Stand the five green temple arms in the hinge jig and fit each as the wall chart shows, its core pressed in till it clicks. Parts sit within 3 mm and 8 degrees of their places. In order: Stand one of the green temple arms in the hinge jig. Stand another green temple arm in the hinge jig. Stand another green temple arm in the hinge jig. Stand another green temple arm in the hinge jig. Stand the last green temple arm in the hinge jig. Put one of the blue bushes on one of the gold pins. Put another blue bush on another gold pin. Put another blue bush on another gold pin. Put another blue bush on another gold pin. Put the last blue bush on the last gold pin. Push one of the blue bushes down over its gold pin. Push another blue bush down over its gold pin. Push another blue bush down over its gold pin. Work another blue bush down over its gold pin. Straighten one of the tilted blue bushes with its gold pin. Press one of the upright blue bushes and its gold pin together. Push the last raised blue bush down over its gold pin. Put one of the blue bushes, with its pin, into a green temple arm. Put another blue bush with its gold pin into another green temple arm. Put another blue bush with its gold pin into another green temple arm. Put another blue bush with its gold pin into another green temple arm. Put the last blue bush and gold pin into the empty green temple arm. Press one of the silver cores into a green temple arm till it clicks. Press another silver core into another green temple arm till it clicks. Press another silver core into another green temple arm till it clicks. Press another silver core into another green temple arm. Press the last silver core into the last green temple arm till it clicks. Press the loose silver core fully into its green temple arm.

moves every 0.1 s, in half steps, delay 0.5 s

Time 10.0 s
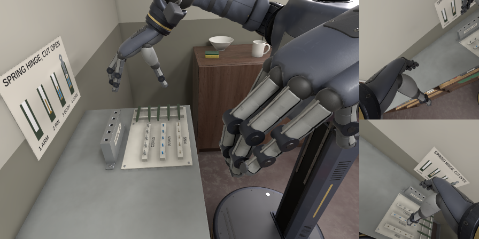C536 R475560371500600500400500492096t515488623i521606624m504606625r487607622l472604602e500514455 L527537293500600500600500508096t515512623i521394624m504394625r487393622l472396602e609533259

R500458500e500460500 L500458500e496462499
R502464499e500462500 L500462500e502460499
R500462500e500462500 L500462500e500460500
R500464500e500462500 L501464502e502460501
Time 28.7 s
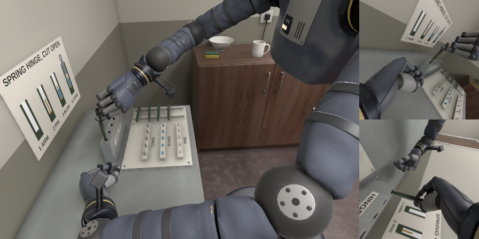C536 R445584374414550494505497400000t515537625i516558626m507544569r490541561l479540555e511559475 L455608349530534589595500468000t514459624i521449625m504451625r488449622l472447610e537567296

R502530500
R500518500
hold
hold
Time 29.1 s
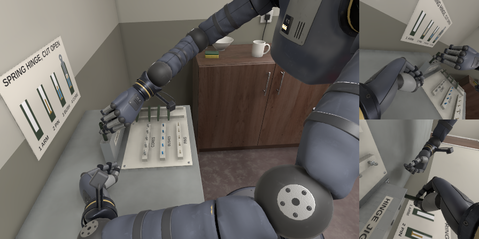C536 R445596374413550494505497400000t514537625i516557626m507544569r490541561l479540555e515565473 L455608349530534589595500468000t515459623i522449625m504451625r488449622l472447610e537567296

hold
R502500500t501504499i500497499
Rt499500500i500501500
R504498500t500499500i500502500
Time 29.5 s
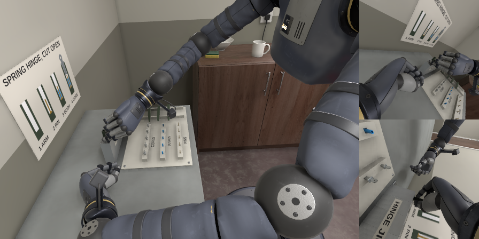C536 R445601374413550494505497400000t515537625i516557626m507544569r490541561l479540555e517568473 L455608349530534589595500468000t515459623i521449625m504451625r488449622l472447610e537567296

R506496500t500497500i500503500
R510494499t500496500i499504500
R514492501498500498500t500495500i499504500m500500501r500500501l500500501
R523488509496504496500t501497500m500500502r500500502l500500502
R531486518494508492500m500499503l500499503
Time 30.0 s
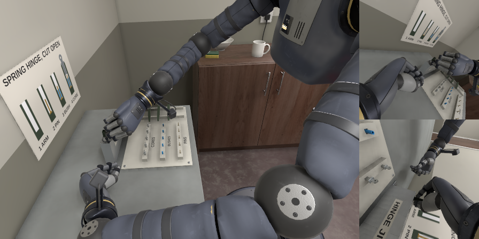C536 R445601374414550494505497400001t514535625i516558626m507544569r490541561l479540555e517568473 L455608349530534589595500468000t515459623i521449625m504451625r488449622l472447610e537567296

R536488532487514485500t501500499m500499503r500500502
R534494544479522475500m500500502r500500502e532514536
R531500552474528469500m499501502l500500501
R527504559472530467500r500500502
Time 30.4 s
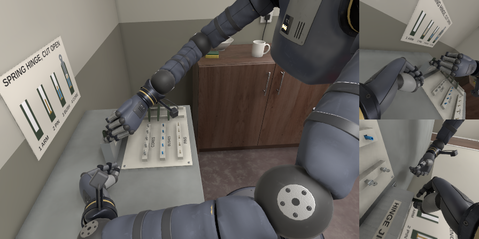C536 R448599374414551494505496400007t514531625i515562626m507544569r490541561l479540556e518569475 L455608349530534589595500468000t515459623i521449625m504451625r488449622l472447610e537567296

R527506563470532466500
R527506563470532466500r500499501
R527506563470532466500
R527506563470532466500t500501500
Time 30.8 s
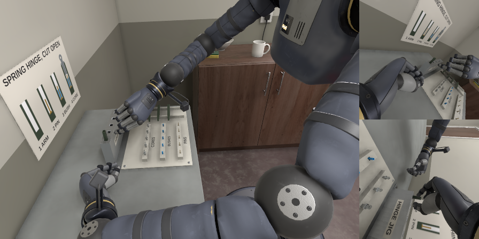C536 R455598382422562498490484402008t515530624i515563626m507543573r490541564l479539559e525572482 L455608349530534589595500468000t515459623i521449625m504451625r488449622l472447610e537567296

R526506565470532466500
R526506565472532465500
R528508565472532465500
R528508565470532466500
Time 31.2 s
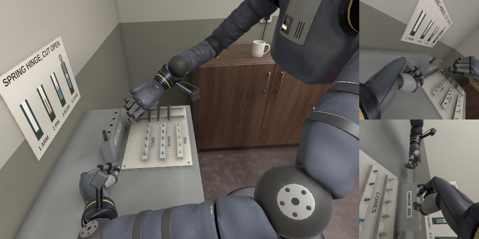C536 R462600396440580498462469413008t515530624i515563626m506544574r490540566l478539559e536575491 L455608349530534589595500468000t515459623i521449625m504451625r488449622l472447610e537567296

R526508567470532466500
R526508567472532465500
R528510567472532465500
R528510565472532465500
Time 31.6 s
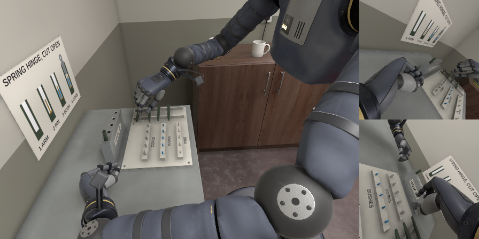C536 R469602410462592490433466434007t515531624i515563626m506544574r490540566l478539559e547575500 L455608349530534589595500468000t515459623i521449625m504451625r488449622l472447610e537567296

R528510565470530468500
R525512563472530467500e538454544
R521516553476526471500
R516520541483520479500 Li500502499
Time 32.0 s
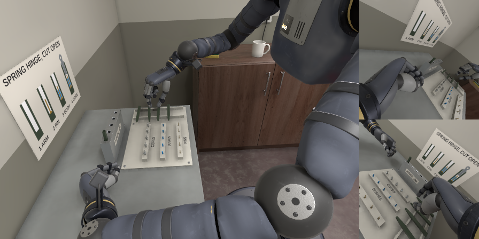C536 R476604424483595475412474460007t515531624i515563626m506544574r490540566l478539559e558571509 L455608349530534589595500468000t515459623i521449625m504451625r488449622l472447610e537567296

R511522525489512487500
R507522512496506494500
R502520504498502498500
R500514500
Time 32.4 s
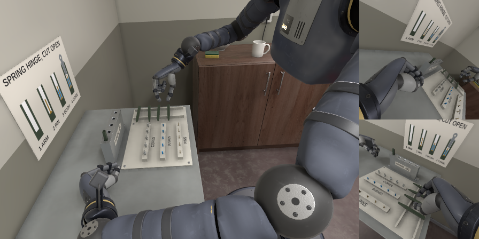C536 R482606437499590457401492486007t515531624i515563626m506544574r490540566l478539559e566562518 L455608349530534589595500468000t515459623i521449625m504451625r488449622l472447610e537567296

R500506500
hold
hold
R500504500
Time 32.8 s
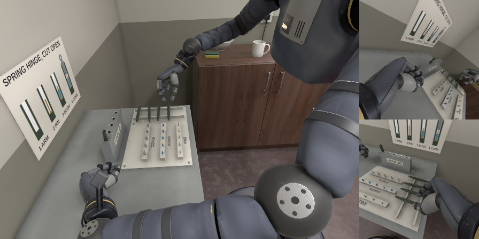C536 R485611442502587450400500495007t515531624i515563626m506544574r490540566l478539559e569561519 L455608349530534589595500468000t515459623i522449625m504451625r488449622l472447610e537567296

R500512500
R500520500 Li499503499
R502524500
R502524500
R500520500
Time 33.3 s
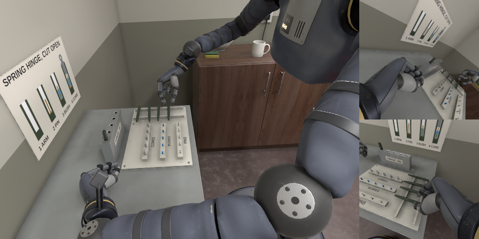C536 R485612442502586450400500495007t515531624i515563626m506544574r490540566l478539559e569561519 L455608349530534589595500468000t515458623i522449625m504451625r488449622l472447610e537567296

R500514500
R500510500
hold
hold
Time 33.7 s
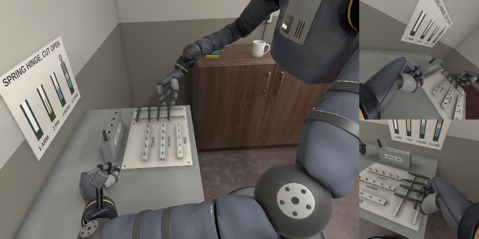C536 R485616442503586450400500495007t515531624i515563626m506544574r490540566l478539559e570563518 L455608349530534589595500468000t515459623i521449625m504451625r488449622l472447610e537567296

Rt500503500i501494500
Rt500504500
Rt500504500i501493499
Rt500504500i501493499
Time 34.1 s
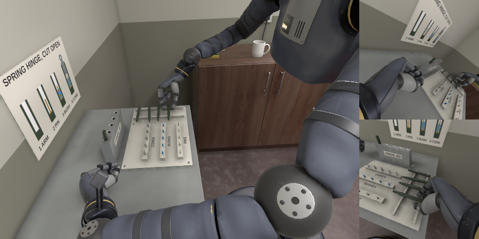C536 R485620442502586450400500495007t515531624i515563626m506544574r490540566l478539559e570564517 L455608349530534589595500468000t515459623i521449625m504451625r488449622l472447610e537567296

Rt499500500i500498500
Rt500504499i500496499m500500499r500500499l501500499
Rm501500497r500500497l501500498
Rt501506498i501494498l500500497
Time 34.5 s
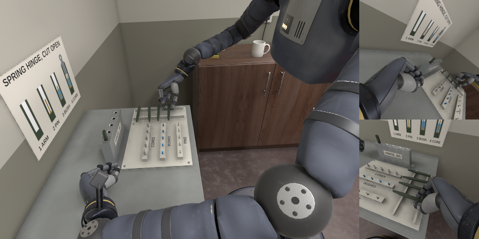C536 R485619442502586450400500495002t515534624i516558626m506544574r490540566l478539559e570564517 L455608349530534589595500468000t515459623i521449625m504451625r488449622l472447610e537567296

Rm500500497r500500497
Rt500505499m500500497r500501498l500501498
hold
R500498500
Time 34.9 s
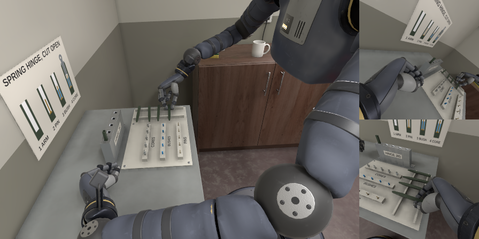C536 R485619442502586450400500495001t515534625i516556626m506544573r490540565l479539558e570564517 L455608349530534589595500468000t515459623i521449625m504451625r488449622l472447610e537567296

R500492500
R500484498
R498474494504496504500
R493464488509492510500
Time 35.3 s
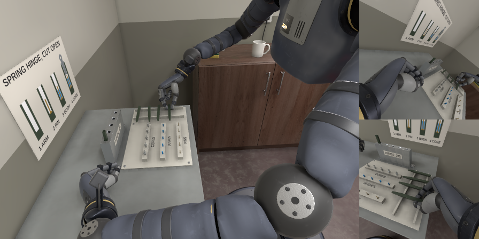C536 R485619442502586450400500495000t515534625i516556626m506544569r491541562l479540555e570564517 L455608349530534589595500468000t515459623i521449625m504451625r488449622l472447610e537567296

R485456475515484517500
R480454463521478523500
R475454453526472529500
R473456447530470532500
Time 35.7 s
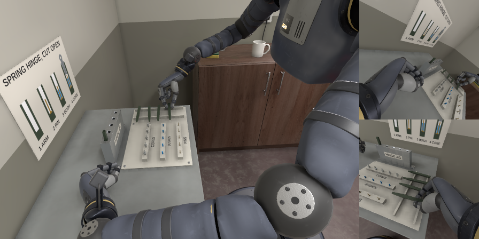C536 R485616441502587451400499493000t515534625i516556626m507544569r491541561l479540555e570563517 L455608349530534589595500468000t515459623i521449625m504451625r488449622l472447610e537567296

R471456446530468534500
R473456447530468534500
R473456447530468534500
R473456447530468534500
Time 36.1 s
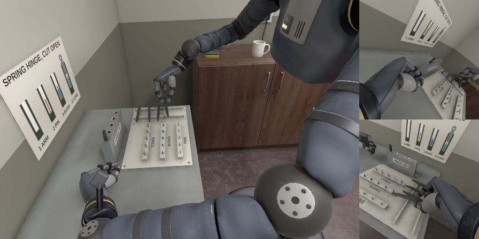C536 R479605433492594467405482473000t515534625i516556626m507544569r491541561l479540555e563565515 L455608349530534589595500468000t515459623i521449625m504451625r488449622l472447610e537567296

R473458447530468534500 Lt500498499
R473458449530468534500
R473458449530468532500t502506498i501496499r499501499
R473460449530468532500 Li500502500
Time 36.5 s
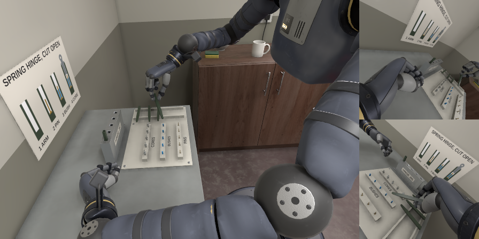C536 R473597423475595483420470449000t515534625i516556626m507544569r491541561l479540555e552569509 L455608349530534589595500468000t515459623i521449625m504451625r488449622l472447610e537567296

R473460449530468534500
R471462450530468534500
R467468448530468534500
R465476444528468533500 Lt501497500
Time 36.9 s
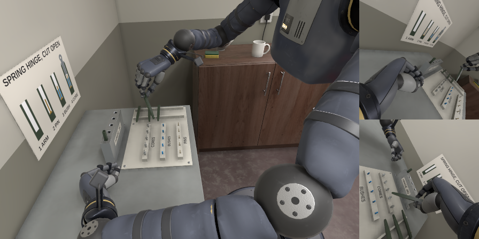C536 R465586411451587497447468422000t516535624i516556626m507544569r490541561l479540555e539568502 L455608349530534589595500468000t514459623i521449625m504451625r488449622l472447610e537567296

R459486440528470531500
R455494440526472531500 Lt501496500i500503499
R457502444524474527500
R463506452519478521500
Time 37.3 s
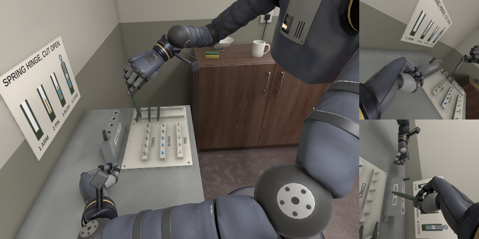C536 R459579401432573501473476407000t516536624i516557626m507544569r490542561l479540555e527564495 L455608349530534589595500468000t514459623i521449626m504451625r488449622l472447610e537567296

R474508467513486515500 Lt501497499i499503499
R487510483509492510500
R496508492
R498506498500498500500
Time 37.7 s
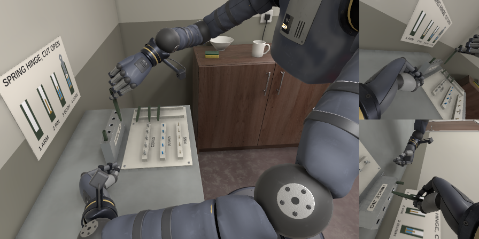C536 R448577388417556498497493400000t516536624i516557626m507544569r490542561l479540555e517559486 L455608349530534589595500468000t514459624i522449626m504451625r488449622l472447610e537567296

hold
hold
hold
R502504502498500500500t500504499i501494498 Lt501498499i500503499
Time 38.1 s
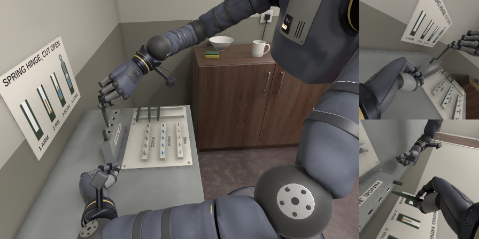C536 R444578383413550496505500400000t516536624i516557626m507544569r490542561l479540555e514558482 L455608349530534589595500468000t514459624i521449626m504451625r488449622l472447610e537567296

R502508502496500500500
R500516502496500502500 Lt501497499
R500526500496500502500
R502538500
R500546500498500500500
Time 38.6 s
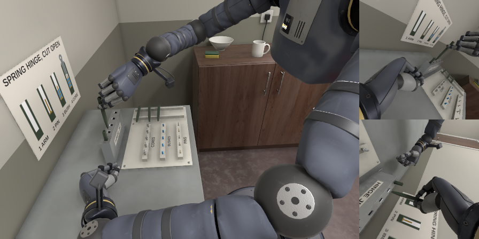C536 R444579383413550495506499400000t516535624i517556626m507544569r490542561l479540555e514558482 L455608349530534589595500468000t514459624i521449626m504451625r488449622l472447610e537567296

R500554500
R502558500
R502554500
R500544500
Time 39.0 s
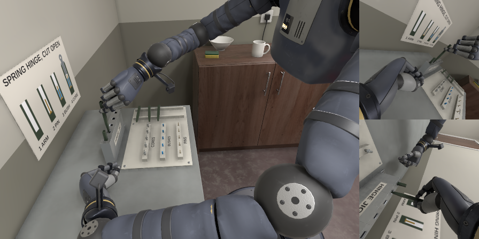C536 R444586383413549494506497400000t516535624i517556626m507544569r490542561l479540555e517562482 L455608349530534589595500468000t515459624i521449626m504451625r488449622l472447610e537567296

R500530500
R500516500
R500506500
hold
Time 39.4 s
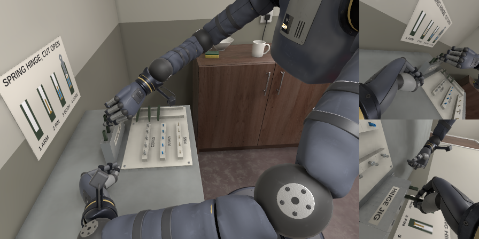C536 R444598383413549493506496400000t516535624i517556626m507544569r490542561l479540555e521568480 L455608349530534589595500468000t515459624i521449626m504451625r488449622l472447610e537567296

hold
R502498500t501504499i500496499
Rt500501500i500499500
R504498500t500499500i500501500
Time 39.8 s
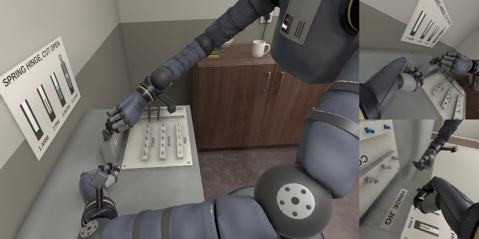C536 R444601383413549493506496400000t516535624i517556626m507544569r490542561l479540555e522570479 L455608349530534589595500468000t515459624i521449626m504451625r488449622l472447610e537567296

R506496500t500498500i500502500
R510494501t500497500i500503500
R516490503t500496500i500504500
R525488509498504496500t500498500i499505500m500500502r500500502l500500501
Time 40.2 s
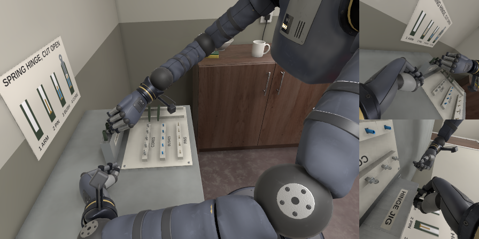C536 R444601383413549493506496400001t516535624i516557626m507544569r490542561l479540555e522570479 L455608349530534589595500468000t515459624i521449626m504451625r488449622l472447610e537567296

R529488516493508490500l500500502
R531492526485516483500m500500502r500500502
R528494537479522477500m500500502r500500502l500500502
R524498545474526471500i500500499m500500502r500500502
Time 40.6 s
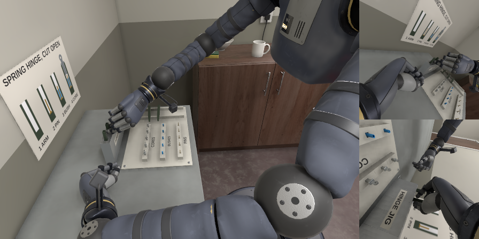C536 R447600383413549493506496400006t515531625i516560626m507544569r490542561l479540555e523570480 L455608349530534589595500468000t515459624i521449626m504451625r488449622l472447610e537567296

R519502551472530467500m500500502
R519506553470532466500m500500502r500499501l500499501 Li500502499
R519506555470532466500r500499501
R519506553470532466500l501499501
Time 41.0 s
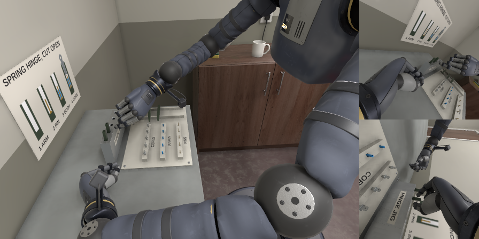C536 R454598390421561498491484402008t515530625i516563626m507544572r490541564l478540558e530574484 L455608349530534589595500468000t515459624i521449626m504451625r488449622l472447610e537567296

R517506555470532466500r500500501e534502528
R517506555470532466500r500500501e532500528
R517506555470532466500
R517506555470532466500
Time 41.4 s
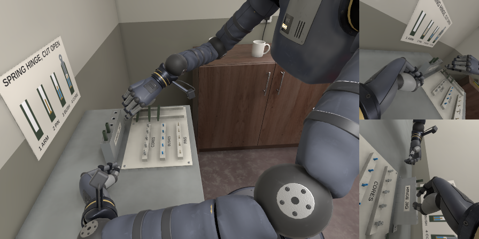C536 R459600402439579498462469413008t515530625i516563625m507544574r490540565l478539559e539577490 L455608349530534589595500468000t515459624i522449626m504451625r488449622l472447610e537567296

R517506555470530466500
R517508557470530464500
R517508557470532466500 Lt501497499i499503499
R519508557472532465500
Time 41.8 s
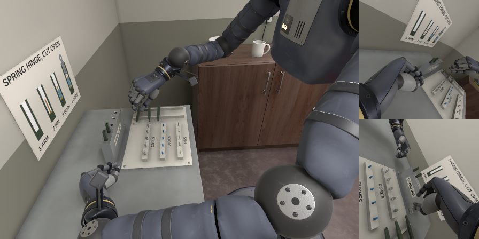C536 R463602412458590492437464431008t515530625i516563625m507544574r490540566l479539559e547578496 L455608349530534589595500468000t515459624i522449626m504451625r488449622l472447610e537567296

R519510557472532465500
R517510557470530466500
R517512555472530467500
R515516545476526473500
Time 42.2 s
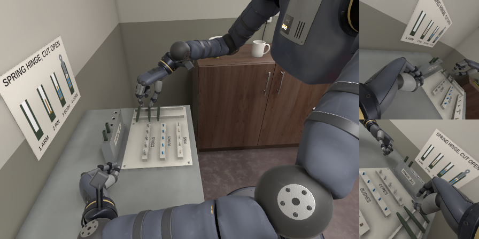C536 R468604424480595477414471457008t515530625i516563625m507544574r490540566l479539559e555576502 L455608349530534589595500468000t515459624i522449626m504451625r488449622l472447610e537567296

R512520535483518479500
R507522522489510487500
R505522512494506492500
R502518504
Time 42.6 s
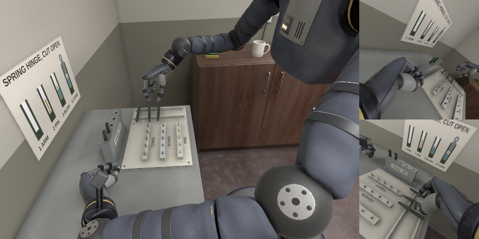C536 R473606436497591459402489484008t515530625i516563625m507544574r490540566l479539559e562573508 L455608349530534589595500468000t515459624i521449626m504451625r488449622l472447610e537567296

R500512500
R500506498
hold
hold
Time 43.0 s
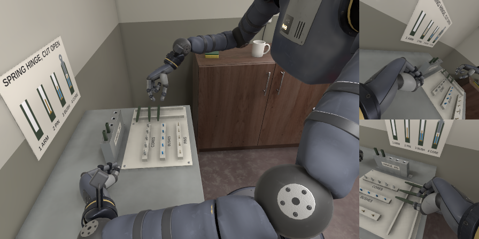C536 R475610441502586450400499494008t515530625i516563625m507544574r490540566l479539559e566572510 L455608349530534589595500468000t515459624i521449626m504451625r488449622l472447610e537567296

R500506500
R500512500
R502520500
R502524502
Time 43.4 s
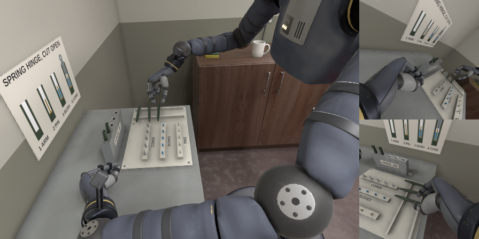C536 R475612441503586450400500495008t515530625i516563625m507544574r490540566l479539559e566573510 L455608349530534589595500468000t515459624i521449626m504451625r488449622l472447610e537567296

R500524502
R500520500
R500514498
R500508498
R500504500 Lt500498499
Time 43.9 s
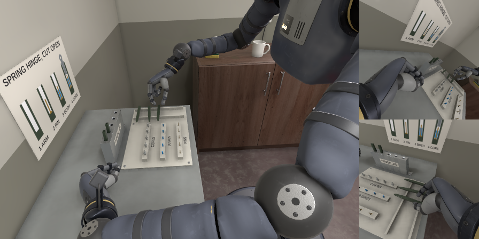C536 R475616441503586450400500494008t515530625i516563625m507544574r490540566l479539559e567574509 L455608349530534589595500468000t515459624i521449626m504451625r488449622l472447610e537567296

hold
hold
Rt500505500i500497500 Lt501497499i500502499
hold
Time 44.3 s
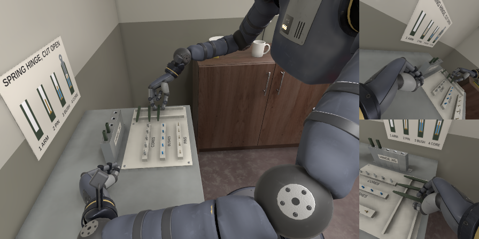C536 R475619441503586450400500494008t515530625i516563625m507544574r490540566l479539559e567575508 L455608349530534589595500468000t515459624i521449626m504451625r488449622l472447610e537567296

Rt500505500i500496500
Rt499505500i500496501
Rt499505500
Rt500502499i500498499
Rt501504498i501495498m500500499r500500498l500500499
